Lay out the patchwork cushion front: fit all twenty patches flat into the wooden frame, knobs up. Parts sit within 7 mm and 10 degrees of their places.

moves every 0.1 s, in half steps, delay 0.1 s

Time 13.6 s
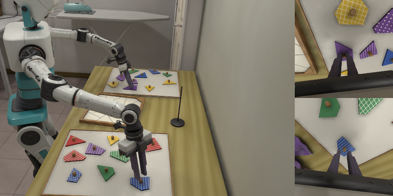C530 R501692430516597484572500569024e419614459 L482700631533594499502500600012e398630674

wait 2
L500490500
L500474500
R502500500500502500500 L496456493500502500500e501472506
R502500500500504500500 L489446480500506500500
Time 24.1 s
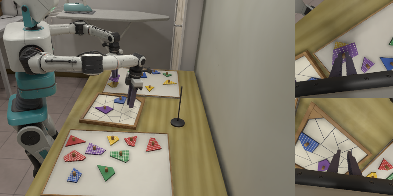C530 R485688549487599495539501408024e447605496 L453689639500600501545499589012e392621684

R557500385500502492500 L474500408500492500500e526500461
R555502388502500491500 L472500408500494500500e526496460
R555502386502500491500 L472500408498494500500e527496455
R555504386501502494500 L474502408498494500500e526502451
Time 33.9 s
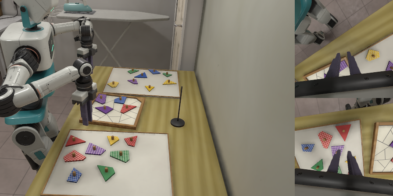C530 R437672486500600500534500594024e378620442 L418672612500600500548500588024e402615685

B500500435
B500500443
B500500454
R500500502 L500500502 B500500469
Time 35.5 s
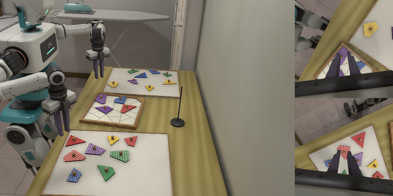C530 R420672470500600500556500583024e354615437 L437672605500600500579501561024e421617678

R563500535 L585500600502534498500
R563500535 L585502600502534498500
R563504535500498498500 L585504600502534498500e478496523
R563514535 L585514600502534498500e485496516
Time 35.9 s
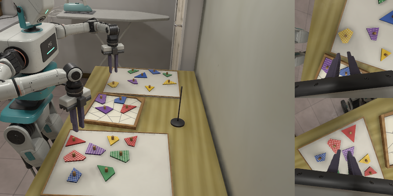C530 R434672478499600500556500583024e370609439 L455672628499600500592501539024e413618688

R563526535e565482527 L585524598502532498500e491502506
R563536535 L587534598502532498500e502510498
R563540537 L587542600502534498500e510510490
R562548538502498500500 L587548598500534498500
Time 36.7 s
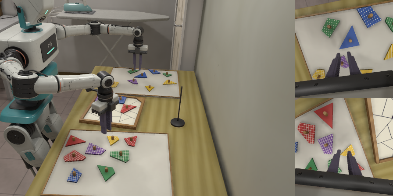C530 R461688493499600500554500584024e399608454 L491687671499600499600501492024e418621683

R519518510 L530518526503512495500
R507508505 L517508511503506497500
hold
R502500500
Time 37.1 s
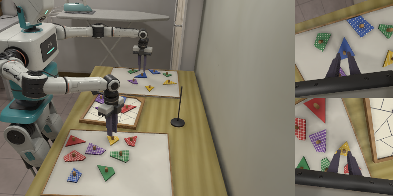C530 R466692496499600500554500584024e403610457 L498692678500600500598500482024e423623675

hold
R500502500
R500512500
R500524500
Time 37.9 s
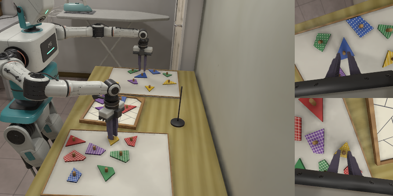C530 R466698496500600500554500584024e404612458 L498692678500600500598500482024e423622675

R500506500
hold
R500500500
hold
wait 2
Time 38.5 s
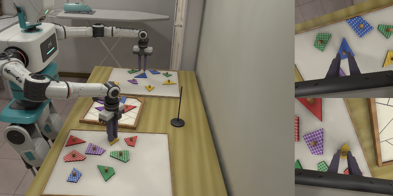C530 R466700496500600500554500584024e404613458 L498692678500600500598500482024e423622675

hold
R502500500
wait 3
R500500500500500498476
hold
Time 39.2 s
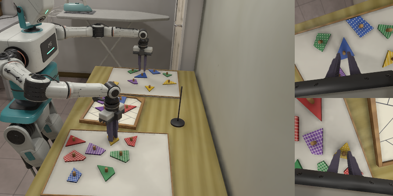C530 R466700496500600500554500584024e404613458 L498692678500600500598500482024e423622675

hold
hold
hold
hold
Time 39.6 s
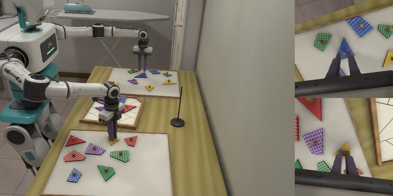C530 R466700496501600500554500584012e404613458 L498692678500600500598500482024e423622675

R500490500
R500474500
R497458505500506500500
R492448512500516502500
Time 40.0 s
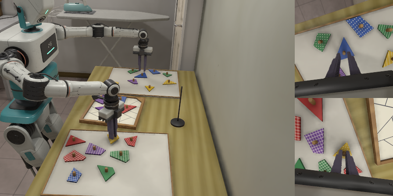C530 R466697496501600500554500584012e404612457 L498692678500600500598500482024e423622675

R486452528500532502500
R475470546500554500500e501476504
R465488563500574500500e506478509
R457496575500588502500
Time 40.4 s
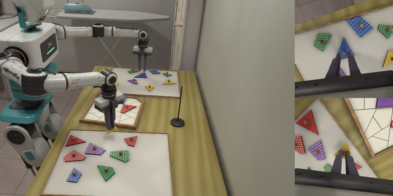C530 R462688504501600500578499563012e403608458 L498692678500600500598500482024e423622675

R454500580500598502500
R454500582502600500500
R455500584502600500500
R455500584502602500500e528486535
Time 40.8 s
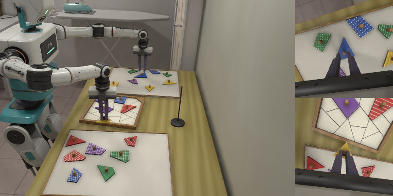C530 R452688521501600500600499496012e407605462 L498692678500600500598500482024e423622675

R455500584502602500500e529482541
R454500582502602502500e530484545
R454502582500602502500
R454504582500602500500 L502500500
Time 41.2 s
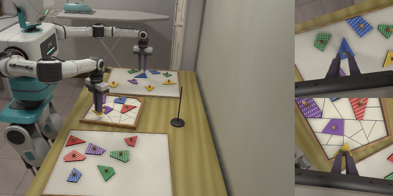C530 R442688539500600500569500428012e413602470 L498692678500600500598500482024e423622675

R456508577502594500500
R462512568502584500500
R470512552502566500500
R483508534502542500500
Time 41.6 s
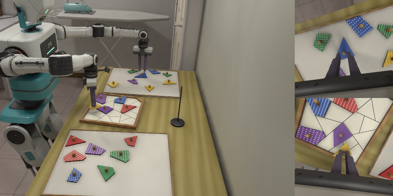C530 R433690555500600500510500401012e420600483 L498692678500600500598500482024e423622675

R492506518500522502500
R497502505500510502500
R498500500
hold
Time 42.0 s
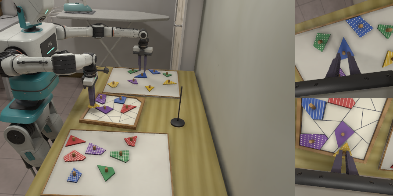C530 R431691558500600500494500400012e422601487 L498692678500600500598500482024e423622675

hold
R500522500e503504503 L500514500
R500540498 L500528498
R500538500 L500534498
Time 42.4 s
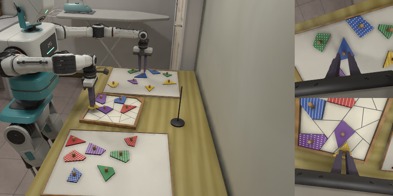C530 R431694558500600500495500400012e423601488 L498694678500600500598500482024e423623675

R500524500500500498500 L500532500
R498514502 L500524500
R499508504 L500516500
hold
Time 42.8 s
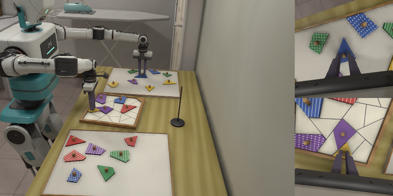C530 R431699559501600500495500400012e424604489 L498700678500600500598500482024e423626674

hold
hold
R500502502500500500512 L500500500500500500476
hold
hold
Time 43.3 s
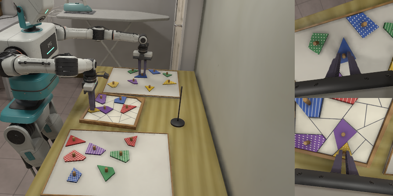C530 R431699559500600500495500400013e424604489 L498701678500600500598500482024e423626674

hold
hold
hold
R500492500 L500490500
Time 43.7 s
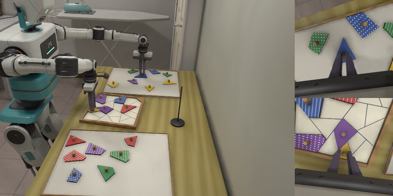C530 R431700559500600500495500400024e424605490 L498701678500600500598500482012e423626674

R500476500 L500474500
R505462495 L497458495500494500500
R511454485500498500500 L490446484500482500500
R524458470500494502500 L480452464498462500500e481478533
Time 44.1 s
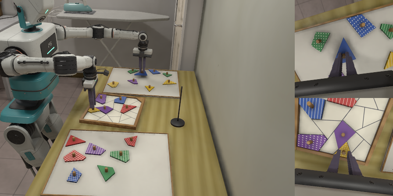C530 R432694558501600500495500400024e423602488 L497694677500600500599500486012e423624675

R539474455501492504500 L468470437498440500500
R553488441501490504500 L456488422498422502500
R560496436499488504500 L452496412498412502500
R561500431499488504500 L452500410498408502500
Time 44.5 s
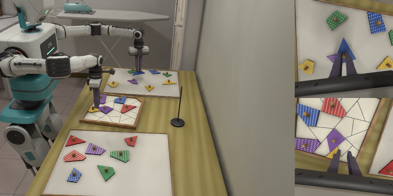C530 R441688548498600501502501400024e419601480 L490688663501600500594499534012e418622683

R561500431498488502500e486504472 L449502409498406502500e495504505
R562500429498488502500e487504478 L448502405498406502500e500502498
R562500429498486502500e490508484 L448502405498404500500e505506493
R562502429498486502500e495512489 L450502404498404500500e510508488
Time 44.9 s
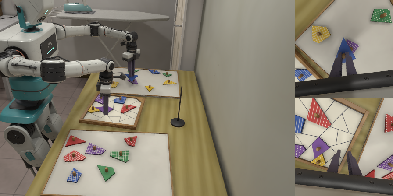C530 R454688533495600500511500401024e416603474 L479688643500600500550499587012e416623684

R564500429498488502500e499512494 L450500404498404502500
R564500429499488504500e502510502 L448500405498404502500
R562500429498486502500 L449500407498404502500
R564502429498486502500 L448502405498402500500
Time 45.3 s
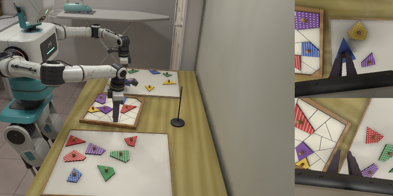C530 R469688517492600499521501402024e416605472 L468688622500600500480500598012e419625680

R566504428498486502500 L448506403498400500500
R562508429497488503500 L451508406498404500500
R559512434497488503500 L454510414498410502500
R548512449498490500500 L462510430498428502500e519508457
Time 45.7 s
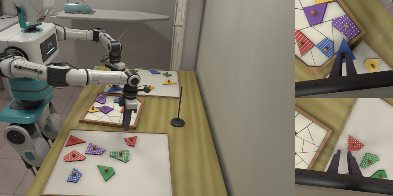C530 R482690501489599497530500405024e419609477 L457690602500600500421500561012e424628671

R533510466498494500500 L474510455500452500500e512504471
R518506482498496498500 L486506474500472500500
hold
hold
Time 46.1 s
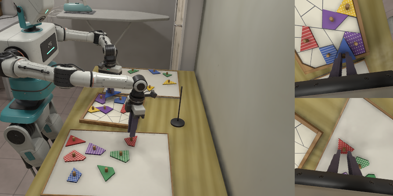C530 R488691495488599496534500406024e423613484 L452691593500600500405500532012e427630663

R502500500
hold
hold
R498514502 L500520502
R498528502 L500540502
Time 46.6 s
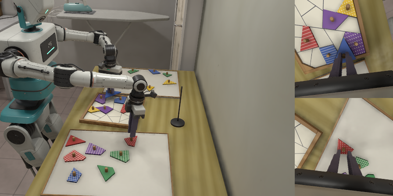C530 R488692495489599496534500406024e423613484 L452691593499600500405500532012e427630663

R500536500 L500538502
R500532500 L500524500
R500524500 L500514500
R500514500 L500508500
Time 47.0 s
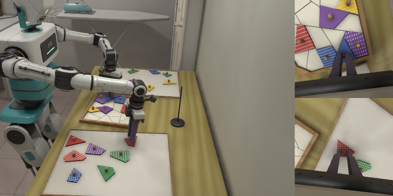C530 R488698495489599496534500406024e423617485 L452699593499600500405499532012e427634664

hold
R500502500
hold
hold
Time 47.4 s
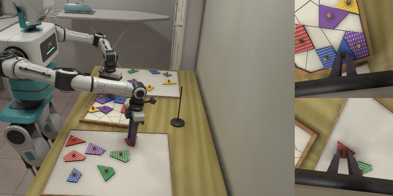C530 R488700495489599495534500406024e423618485 L452700593500600500405500532012e426634664

R500500500500500500476 L500500500500500500512
hold
hold
hold
hold
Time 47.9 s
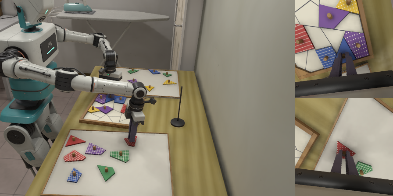C530 R488700495489599495534500406012e423618485 L452700593500600500405500532018e426634664

hold
R500496500 L500498500
R500482500 L500486500
R500466502 L500470502
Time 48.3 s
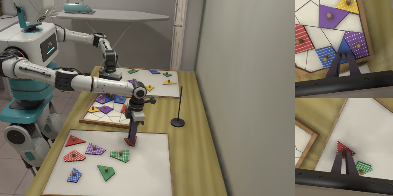C530 R488700495489599495534499406012e423618485 L452699593499600500405500532024e426634664

R500452510500492500500 L503456512
R501446522500480502500 L506452527500502500500
R501460541500462502500 L514466554502502500500
R501480561500446500500 L521482577502502500500
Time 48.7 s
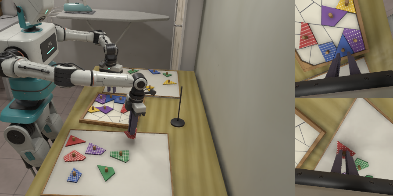C530 R489689498489599495544500410012e423613485 L453690597500600500406500533024e426631666

R503494577500432500500 L528494598504502499500e467486565
R506498591500422500500 L531498612504504499500e461486566
R505500595500416500500 L532500618504504499500e457486565
R505500595500416500500 L532502620504504499500e456488559
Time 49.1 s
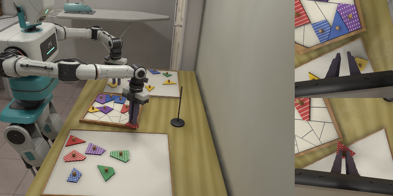C530 R489688516494599489584500446012e425611491 L459689620501600502406500535024e419628679

R505500595502416500500 L532500618505504497500e456486553
R505500597502416500500 L532500618505502497500
R505500597502416500500 L532500620506502499500
R505500597500416500500 L532500620506504499500
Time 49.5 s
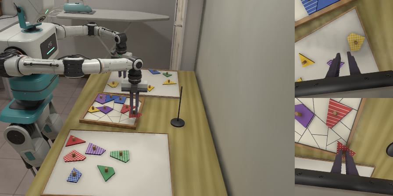C530 R490688537501599488600500507012e428610501 L466689646502600505407500537024e410625691

R505500597500416500500 L534500617
R505500597500416500500 L534500617503504497500
R505504597502416500500 L534504619505504497500
R505508595502418500500 L532506616505504497500
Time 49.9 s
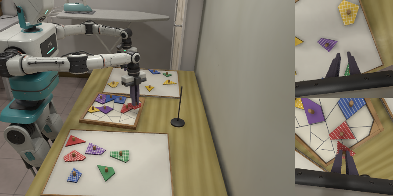C530 R491688559508599491576500565012e429612514 L474689672503600508408500540024e403624697

R503510587500426500500 L529510602e493492506
R502510573500438498500 L523512587503502497500
R503510551500456498500 L518510562505502497500
R503508530500474500500 L510510537
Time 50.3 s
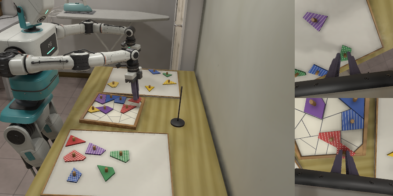C530 R491690576511599496533500594012e428615528 L479691693505599510409500542024e401623698

R501504514502488500500 L505504515
hold
hold
R500500498500500500500 L500500500
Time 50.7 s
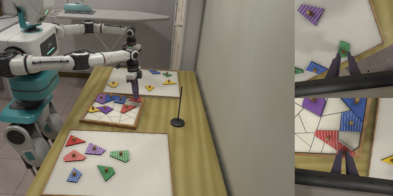C530 R491691579512599498525499597012e427616531 L480692696506599511409500542024e402623698

R500500500
R500504500 L500504500
R500520500 L502514498
R500538500 L502526498
R500536500 L502532500
